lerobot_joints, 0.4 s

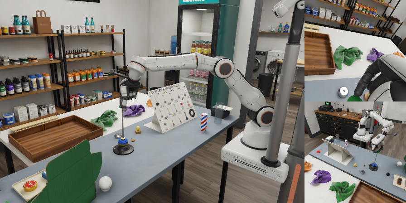R joints -48 38 56 -63 88 69, 657 470 269, 11 16 -98, 80 -59 0, 16, tips 24 40 155, 25 90 157, 9 64 89, -15 61 80, -32 59 72. Torso joints 530. Base. Camera -285 1297 714, 62 -72 -32, -75 -66 1
{"j1.pos": -47.6, "j2.pos": 38.4, "j3.pos": 55.7, "j4.pos": -63.1, "j5.pos": 88.2, "j6.pos": 68.7, "grip.pos": 12, "thumb_x.pos": 24.3, "thumb_y.pos": 40.2, "thumb_z.pos": 154.8, "index_x.pos": 25.0, "index_y.pos": 90.1, "index_z.pos": 157.1, "middle_x.pos": 9.3, "middle_y.pos": 64.5, "middle_z.pos": 89.0, "ring_x.pos": -14.8, "ring_y.pos": 60.6, "ring_z.pos": 79.6, "little_x.pos": -31.6, "little_y.pos": 58.9, "little_z.pos": 72.0, "t1.pos": 529.9, "forward.pos": 0.0, "left.pos": 0.0, "turn_left.pos": 0.0}

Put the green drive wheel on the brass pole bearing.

{"j1.pos": -47.7, "j2.pos": 38.0, "j3.pos": 57.8, "j4.pos": -62.9, "j5.pos": 86.2, "j6.pos": 70.9, "grip.pos": 0, "thumb_x.pos": 25.2, "thumb_y.pos": 51.4, "thumb_z.pos": 150.5, "index_x.pos": 26.6, "index_y.pos": 79.6, "index_z.pos": 152.6, "middle_x.pos": 9.3, "middle_y.pos": 64.5, "middle_z.pos": 88.9, "ring_x.pos": -14.7, "ring_y.pos": 60.7, "ring_z.pos": 79.6, "little_x.pos": -30.8, "little_y.pos": 58.9, "little_z.pos": 72.8, "t1.pos": 529.9, "forward.pos": 0.1, "left.pos": 0.0, "turn_left.pos": 0.0}
